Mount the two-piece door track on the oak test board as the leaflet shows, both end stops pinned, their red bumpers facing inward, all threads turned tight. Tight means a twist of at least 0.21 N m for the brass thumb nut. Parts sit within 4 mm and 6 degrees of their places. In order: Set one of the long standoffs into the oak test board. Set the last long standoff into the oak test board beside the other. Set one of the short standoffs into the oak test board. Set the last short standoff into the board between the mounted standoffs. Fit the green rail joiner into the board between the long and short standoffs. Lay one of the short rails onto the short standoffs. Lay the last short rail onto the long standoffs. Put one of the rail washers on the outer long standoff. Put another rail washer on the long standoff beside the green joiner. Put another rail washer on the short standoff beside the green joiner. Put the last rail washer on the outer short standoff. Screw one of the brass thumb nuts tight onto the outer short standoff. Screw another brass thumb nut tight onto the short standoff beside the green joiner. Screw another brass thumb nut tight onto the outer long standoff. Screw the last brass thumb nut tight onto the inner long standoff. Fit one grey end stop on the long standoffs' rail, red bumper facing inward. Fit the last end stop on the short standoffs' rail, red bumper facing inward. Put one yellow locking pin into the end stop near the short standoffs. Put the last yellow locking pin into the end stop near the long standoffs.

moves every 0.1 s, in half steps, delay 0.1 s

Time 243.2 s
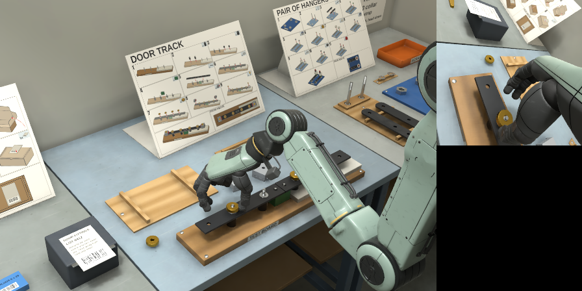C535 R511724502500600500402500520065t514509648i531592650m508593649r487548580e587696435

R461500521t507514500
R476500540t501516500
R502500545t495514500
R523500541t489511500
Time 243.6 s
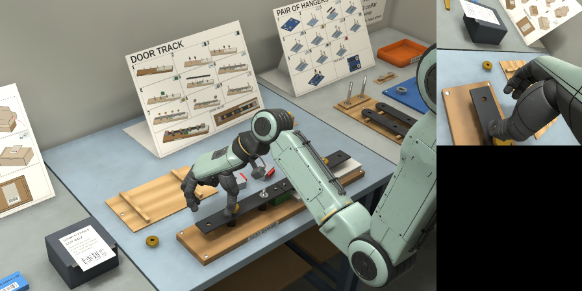C535 R504724506500600499402500521053t533521648i531592650m508593649r487548580e583695440

R537500521t490501500
R543502500t488493500
R535502478t491486501
R523504462t494480503
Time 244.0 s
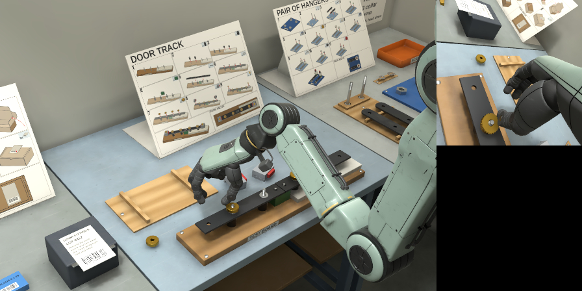C535 R511724509499600500402499521034t519540645i531592650m508593649r487548580e586695439

R506506458t499473504
R489506459t503468505
R477506469t508465505
R472508485t516466504
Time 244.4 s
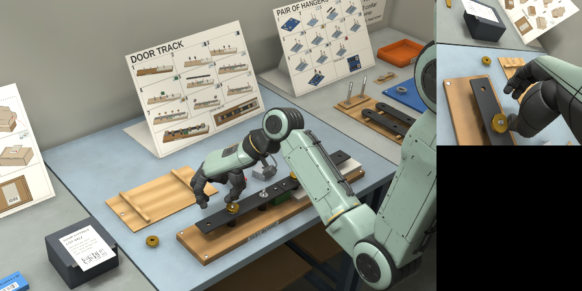C535 R509723504499600501402499519040t499534644i531592650m508593649r487548580e586696437

R479508504t522469503
R489508518t527476503
R508510524t529481502
R529510522t529487501
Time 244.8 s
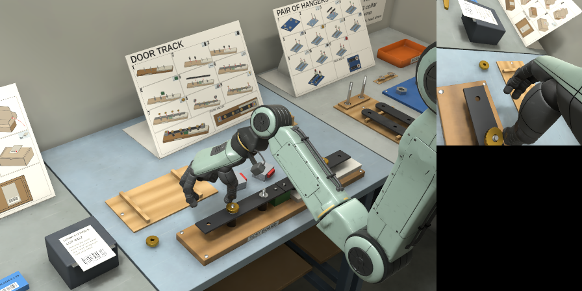C535 R504723508500600501402500518061t508512647i531592650m508593649r487548580e582695442

R542512506t526489500
R547512486t520487500
R543512467
R535512454t515475501
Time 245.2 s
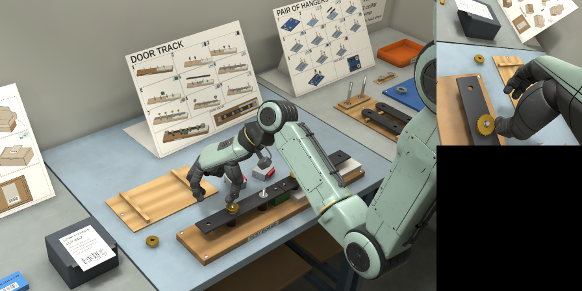C535 R510723511499600501402499519044t521530647i531592650m508593649r487548580e585695440

R541510453t517468501
R550510458t521461502
R541514465t524457501
Rt498498500
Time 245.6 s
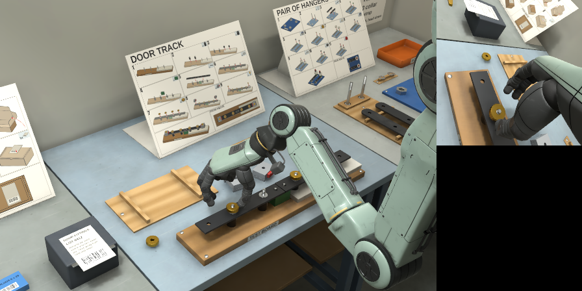C535 R518724504500600500402500519070t534503649i531592650m508593649r487548580e590696433

Rt486517501
R497504506t486521501
Rt491515500
Ri500501500
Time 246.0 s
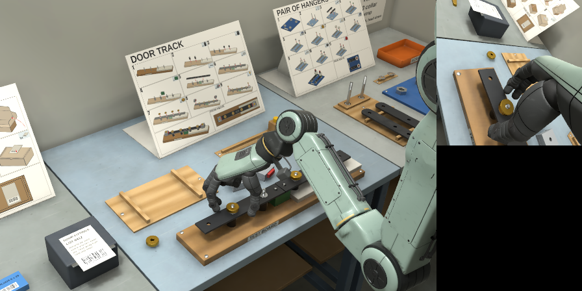C535 R518724504500600500402500520058t523515649i531592650m508593649r487548580e590696433

hold
R502500498500492500500t499500500m500497501
R508502499500478500500t499503499m500496500
R514500503500470500500t499505500m500496500
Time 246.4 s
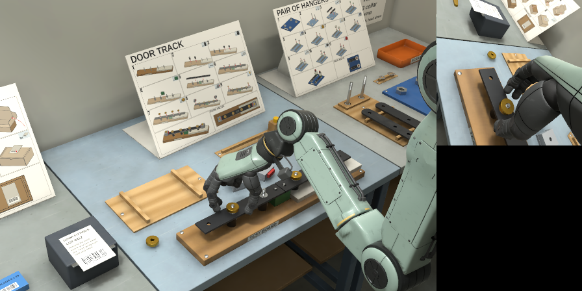C535 R518724504500600500401500516054t520519649i531593650m508592650r487548580e589696434

R518500503500466500500m500495500
R518500501500474500500t500504500m500495500
R518500501500488498500t500504500
R516502499498506498500t501508499i500496500m500496499r500500499
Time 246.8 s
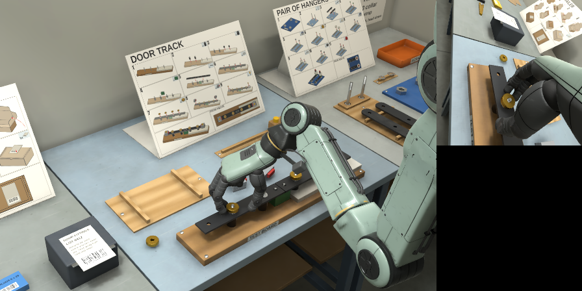C535 R522724504499600500400499495048t519525649i531593650m508589651r487548580e588696438

R517502497498524498500t502520495i499488498m500488496r500500496
R515502495498544498500t503531490i498480497m500480493
R512504490500564498500t503530489i497478496m500477492r500500496
R510502488500570498500t502519493i497477496m500477493r500500497
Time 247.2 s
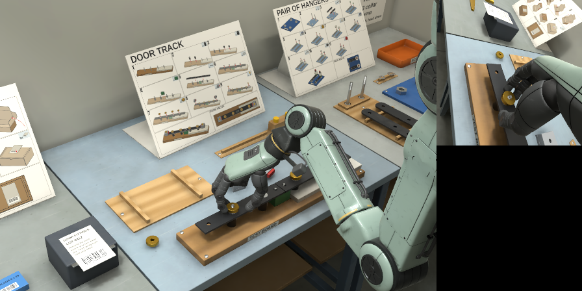C535 R523724503500600500402500518023t522549642i532593650m508590650r487549576e592696429

R514500488500568498500t500503500i497482497m500480495r500500497
R514502488500566500500t500496502i497487498m500484496r500500497
R512502488500562500500t500489504i497491499m500487497r500501497
R509502485500560498500t500483505i496494499m500493498r500501497
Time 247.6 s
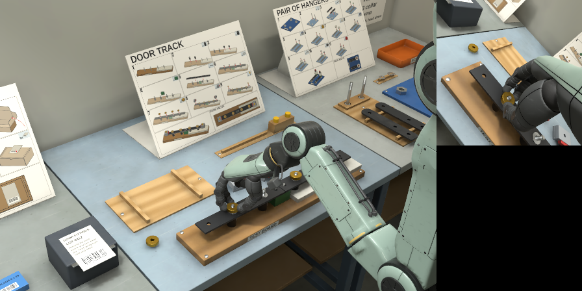C535 R522724502499600500422499562019t520551642i534591650m508588650r487549573e598696421

R509502485500560498500t499480505i497497500m500495499r500501497
R505504485500560498500t499484504i497491500m500495500r500499507
R501502486500560498500i497488499m501494499r500498508
R498504487498560498500i496485499m501492499
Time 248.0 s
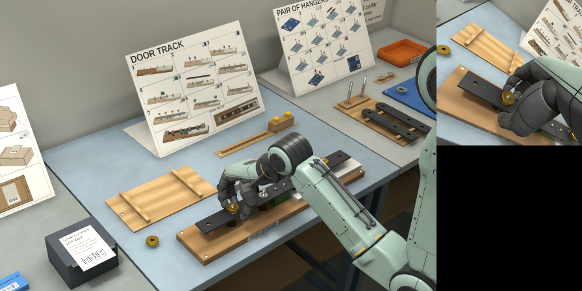C535 R521724500499600500455499589044t519530648i534595651m507591651r487549574e600696421

R496504489498564498500i496483498m501490497r500500504
R496504487498568498500i495482497m500488497
R494504487498572500500i496482497m500487497
R492504486498574500500i495482497m500485497
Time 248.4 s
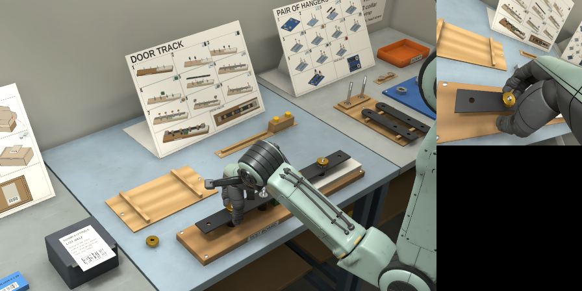C535 R518724499499600501501499600045t519528649i533591651m509592651r487548580e591696428

R494504487498568498500i495482496m499484496
R499504486496554497500m499482495
R503504482496530497500i496484496m498480495
R506504479496512497500i496485496m499478494
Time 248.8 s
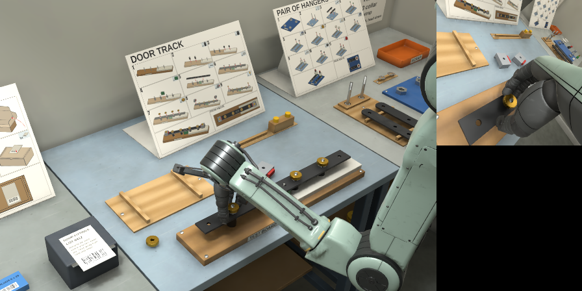C535 R515724500499600501542499591042t519528649i532585650m509593651r487548580e580695434

Rm499477494
Ri495485496m499476493
R510504481m499474492
R514504492m499473492
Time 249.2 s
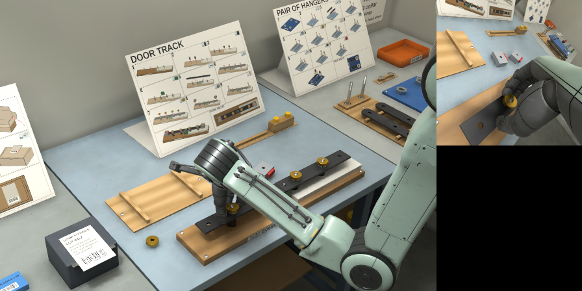C535 R515724500500600501543499590042t519528649i532585650m508592651r487548580e579695434

R516502501i495485496m499473491
R517502505498500500500m499475491
R513502506498490500500i497490497
R506502503500472500500m499486494
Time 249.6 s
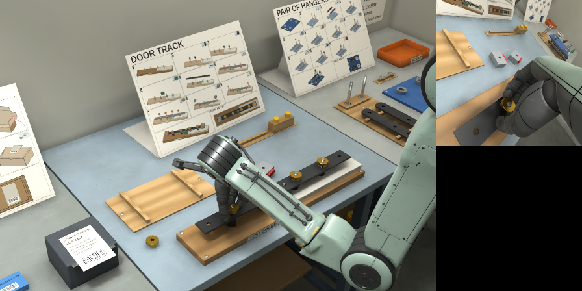C535 R518724503500600500541500591031t520527649i528578649m508576648r487548580e580695434

R502500500502454500500i499496498m499491495
R500500498502438500500i499498499m500495497
R498500498502428500500t498501499i500501500m500498498
R498500498502428500500i501502501m501501500
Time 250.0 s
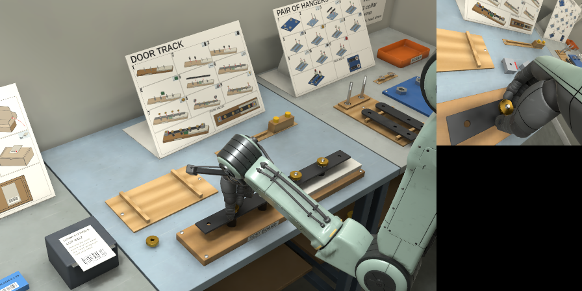C535 R519725504500600499504501600027t520528649i527577648m507571645r487548580e590696429

R496498497502440502500t499500500i501503501m501504502
R494498499502468502500i502503501m501507503
Ri503503501m501507503
Ri503504501m501508502
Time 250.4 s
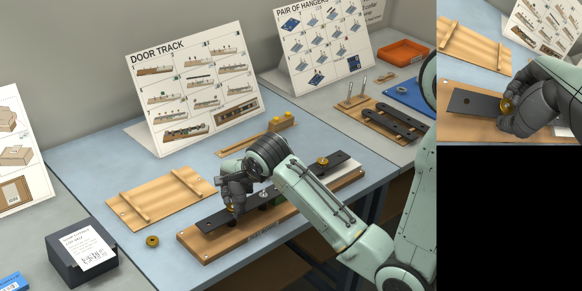C535 R518724504501600499470501595031t519528649i528580649m508576647r487548580e594696426

Rm500507502
R500500500500502500500i501503501
R500498498500516500500
R500496498502522500500i500501500
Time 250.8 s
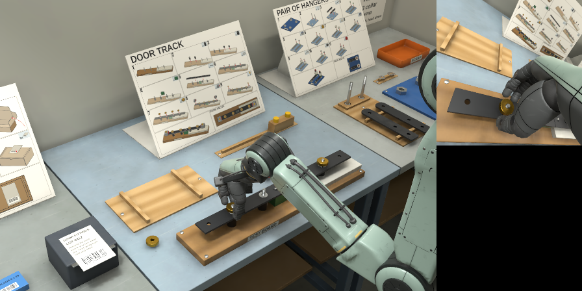C535 R518724504500600499472501596037t519528649i531584650m508584649r487548580e594696426

R502496498502494500500
R502498500500458500500
R502500502500442500500
R502500500500438500500
